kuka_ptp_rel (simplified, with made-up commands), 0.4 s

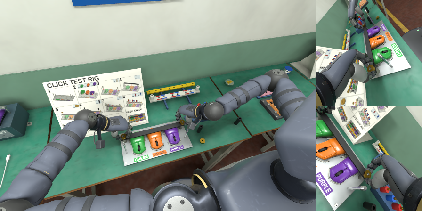R joints 85 25 -100 127 41 -77 85, 413 15 74, 0 0 -100, 91 42 1, 17, tips 10 30 123, 23 62 125, 6 62 125, -11 43 56, -22 42 51. L joints 102 82 -116 110 121 -56 -66, 412 316 74, 0 0 -100, -18 98 0, 17, tips 20 -31 124, 24 -63 125, 6 -63 125, -10 -43 56, -22 -42 51. Torso joints 642. Base. Camera 64 280 742, 57 -21 -79, -29 -96 5

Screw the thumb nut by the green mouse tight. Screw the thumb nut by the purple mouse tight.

R: PTP_REL {A1 -0.48, A2 -4.18, A3 0.77, A4 -1.24, A5 0.99, A6 -9.62, A7 10.75}
R: GRIP(1.0)
R: SET_thumb({thumb_x 3.7, thumb_y 1.0, thumb_z -1.0})
L: PTP_REL {A1 2.23, A2 -1.45, A3 -2.45, A4 -1.23, A5 2.16, A6 -1.79, A7 -4.17}
L: GRIP(2.3)
L: SET_thumb({thumb_x -1.3, thumb_y 0.1, thumb_z -1.0})
L: SET_index({index_x -0.4, index_y -1.1, index_z -0.1})
SET_torso({t1 -1.5})
